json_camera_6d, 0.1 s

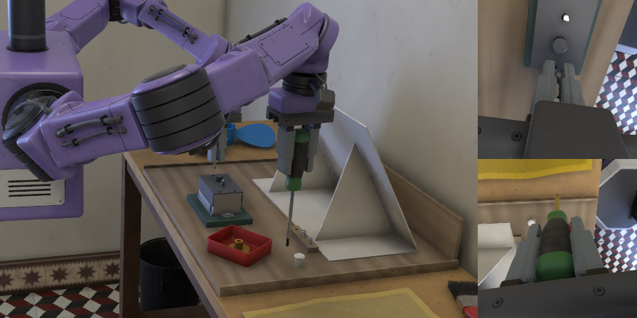R 90 8 1218, -7 94 35, -89 10 -45, 30. L -48 -7 1614, -2 98 21, -94 6 -33, 8. Base. Camera 1486, 7 -94 -34
{"right": {"position": [0.090, 0.008, 1.218], "rotation": [0.455, 0.337, -0.824, -0.888, 0.101, -0.448], "gripper": 0.030}, "left": {"position": [-0.048, -0.007, 1.614], "rotation": [0.338, 0.202, -0.919, -0.941, 0.055, -0.334], "gripper": 0.008}, "base": [0.000, 0.000, 0.000]}

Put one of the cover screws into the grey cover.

{"right": {"position": [0.090, 0.008, 1.217], "rotation": [0.455, 0.338, -0.824, -0.888, 0.101, -0.449], "gripper": 0.000}, "left": {"position": [-0.048, -0.005, 1.615], "rotation": [0.338, 0.204, -0.919, -0.941, 0.053, -0.335], "gripper": 0.007}, "base": [0.000, 0.000, 0.000]}
